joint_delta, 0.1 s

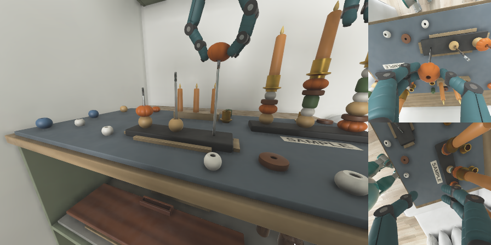R joints 152 98 -91 118 -58 105 -85, 387 -297 253, 1 -1 -100, 75 -66 1, 46, tips 0 -32 146, 12 31 147, -12 31 147. L joints 153 38 -93 96 -61 73 140, 435 -88 200, 12 -13 -98, 58 81 -4, 37, tips 0 27 145, 12 -26 146, -12 -27 147. Torso joints 362. Base. Head -4 16. Camera 186 -7 132, 96 -7 -27, -7 -100 0

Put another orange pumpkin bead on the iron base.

R500500500500500500500501t500499500i500500500m500500500 L482499486529472464521485t500494498i500505499m500505499 B500500500
